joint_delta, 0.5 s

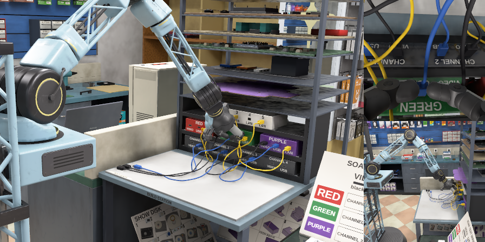R joints -18 50 -25 102 -50 -26 -29, 916 25 124, 69 12 -71, -10 99 7, 8, tips 0 -19 158, 30 95 176, 0 13 160, -30 95 176. Torso joints 630. Base. Camera -443 -998 579, 71 67 -23, 69 -72 3

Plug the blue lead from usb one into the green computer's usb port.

R495507492496523485488492t500518489i500501500m500474482r500501499 B500500500
